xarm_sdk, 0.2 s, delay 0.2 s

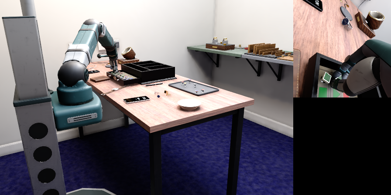R 438 668 47, 12 4 -99, 40 91 8, 4, tips 15 35 124, 21 52 126, 4 56 125. Base. Camera -80 -1011 419, 39 87 -31, 91 -42 -3
arm.set_servo_cartesian([437.8, 668.2, 47.2, 175.4, 5.3, 155.6])
arm.set_gripper_position(32)
arm.move_thumb(15.4, 35.2, 124.2)
arm.move_index(21.1, 51.8, 125.6)
arm.move_middle(4.3, 55.8, 125.5)
base.move(0.0, 0.0, 0.0)

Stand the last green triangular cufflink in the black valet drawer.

arm.set_servo_cartesian([437.8, 668.4, 45.9, 175.4, 5.2, 155.7])
arm.set_gripper_position(107)
arm.move_thumb(15.3, 30.4, 124.4)
arm.move_index(21.2, 57.3, 125.9)
arm.move_middle(4.1, 60.4, 125.8)
